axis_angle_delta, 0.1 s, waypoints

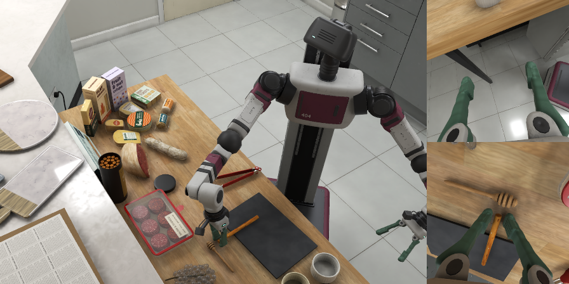R 613 -288 814, 12 18 -98, -66 -72 -21, 23. L 503 296 799, 44 -62 -65, -80 -60 3, 100. Camera 1454 -168 2131, -70 -13 -71, -20 98 2

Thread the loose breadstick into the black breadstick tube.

right position: 0.0 0.0 0.0; gripper: 1.0
left position: 0.0 0.0 0.0
